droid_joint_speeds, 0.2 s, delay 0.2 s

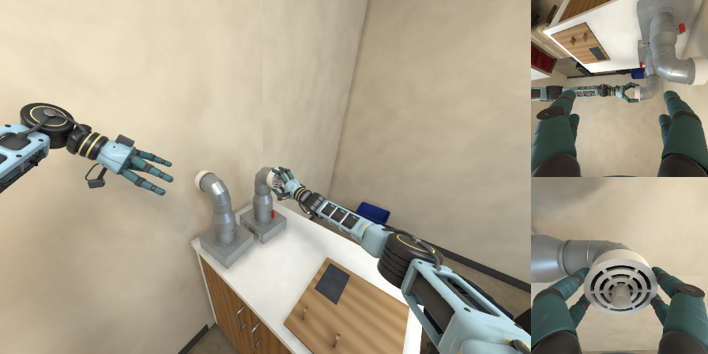R joints 65 36 -71 50 -143 -13 -145, 798 -266 352, 94 34 1, -1 -1 100, 76, tips 19 -45 130, 19 48 132, -19 47 132, -19 -45 132. L joints 102 30 -78 48 -51 86 39, 619 123 519, 9 -75 -65, 97 21 -11, 112, tips 19 66 131, 19 -66 131, -19 -66 131, -19 66 131. Torso joints 916. Base. Head -16 28. Camera 144 -26 743, 84 -24 -48, -27 -96 0

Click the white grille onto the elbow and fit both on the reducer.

[0.03, -0.03, -0.05, -0.07, -0.01, -0.03, 0.04, 0.45, 0.002, -0.057, 0.030, 0.000, 0.073, 0.071, 0.000, 0.070, 0.071, 0.000, -0.067, 0.067, 0.00, -0.01, 0.00, -0.02, 0.00, 0.01, -0.01, 0.00, 0.000, 0.000, 0.000, 0.000, 0.000, 0.000, 0.000, 0.000, 0.000, 0.000, 0.000, 0.000, 0.000, 0.000, 0.000, 0.00, 0.00, 0.00]
